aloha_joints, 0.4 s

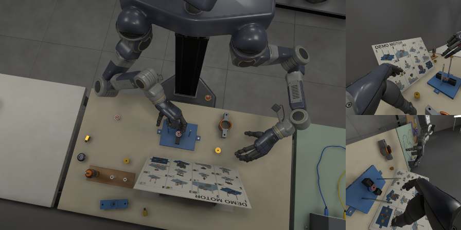R joints 38 45 -70 136 38 -86 -27, 380 -27 1035, 62 -3 -78, 10 99 4, 88, tips 15 -4 125, 24 97 126, 6 101 125, -10 40 66, -21 39 59. L joints 104 62 -86 104 119 -63 -27, 396 286 1012, 6 -62 -78, -88 33 -33, 96, tips 15 12 123, 21 -106 124, 4 -106 125, -13 -107 122, -28 -104 102. Torso joints 590. Base. Camera 600 30 2010, -27 -5 -96, -17 99 -1
[1.821, 1.089, -1.505, 1.817, 2.077, -1.099, -0.477, 1.00, 0.015, 0.012, 0.123, 0.021, -0.106, 0.124, 0.004, -0.106, 0.125, -0.013, -0.107, 0.122, -0.028, -0.104, 0.102, 0.658, 0.783, -1.223, 2.381, 0.663, -1.495, -0.464, 0.91, 0.015, -0.004, 0.125, 0.024, 0.097, 0.126, 0.006, 0.101, 0.125, -0.010, 0.040, 0.066, -0.021, 0.039, 0.059, 0.590, 0.000, 0.000, 0.000]

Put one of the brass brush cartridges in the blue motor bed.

[1.821, 1.089, -1.505, 1.817, 2.077, -1.099, -0.478, 1.00, 0.015, 0.012, 0.123, 0.021, -0.106, 0.124, 0.004, -0.106, 0.125, -0.013, -0.107, 0.122, -0.028, -0.104, 0.102, 1.129, 0.655, -1.157, 2.294, 1.156, -1.409, -0.938, 0.50, 0.015, 0.019, 0.124, 0.024, 0.077, 0.125, 0.006, 0.081, 0.125, -0.010, 0.040, 0.066, -0.021, 0.039, 0.059, 0.590, 0.000, 0.000, 0.000]
